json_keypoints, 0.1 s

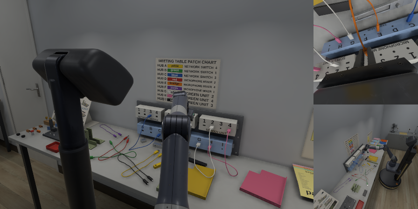R 717 179 201, 51 0 -86, 1 100 0, 12. Base. Camera -265 -133 640, 85 44 -29, 46 -89 -1
{"arm": {"points": [655.5, 179.8, 303.9, 717.2, 163.2, 201.0, 717.4, 195.3, 201.0]}, "base": [0.0, 0.0, 0.000]}

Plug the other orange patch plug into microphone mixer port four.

{"arm": {"points": [660.5, 178.4, 302.9, 722.1, 167.5, 200.0, 722.3, 188.0, 199.9]}, "base": [0.0, 0.1, 0.000]}
